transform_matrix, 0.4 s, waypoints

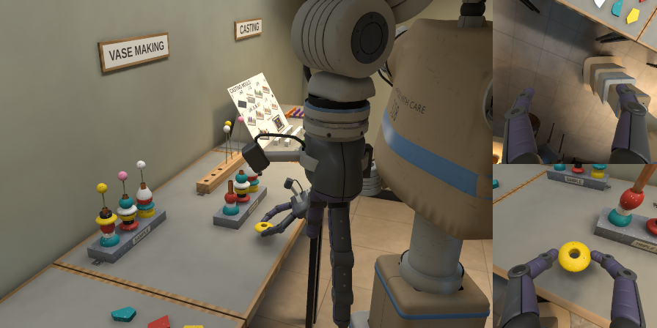R 336 -270 42, 82 -5 -57, -7 -100 0, 49, tips 0 -34 146, 0 32 146. L 323 368 371, 0 0 -100, 0 -100 0, 126, tips 0 75 146, 0 -74 147. Base. Camera 418 744 640, -3 -93 -38, -100 3 -1
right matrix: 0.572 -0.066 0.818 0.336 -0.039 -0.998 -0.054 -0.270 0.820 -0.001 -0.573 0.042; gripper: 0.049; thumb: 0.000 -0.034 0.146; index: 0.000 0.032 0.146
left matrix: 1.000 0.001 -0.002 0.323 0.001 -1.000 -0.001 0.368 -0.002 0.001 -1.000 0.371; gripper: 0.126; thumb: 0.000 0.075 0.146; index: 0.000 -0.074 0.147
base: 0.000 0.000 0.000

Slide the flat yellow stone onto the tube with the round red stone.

right matrix: 0.541 -0.336 0.771 0.406 -0.191 -0.942 -0.276 -0.351 0.819 0.002 -0.573 0.167; gripper: 0.034; thumb: 0.000 -0.026 0.145; index: 0.000 0.021 0.144
left matrix: 1.000 0.001 -0.003 0.324 0.001 -1.000 0.000 0.369 -0.003 0.000 -1.000 0.370
